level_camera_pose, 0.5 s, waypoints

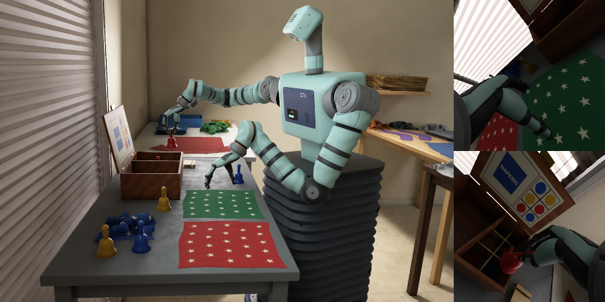R -223 280 1479, 0 100 1, -100 0 -3, 4, tips 13 33 105, 18 48 104, 3 50 104. L -8 397 1163, 0 100 0, 91 0 41, 81, tips 13 10 103, 18 -89 104, 3 -89 105. Base. Camera 478, 1 24 97, 100 -3 0
R444570620500600501400500497004t500500500i500500500m500500500 L498599541500600500591500541081t500500500i500500500m500500500 B500500500

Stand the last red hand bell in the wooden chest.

R447574605500600500401500516000t499511496i499495497m501495498
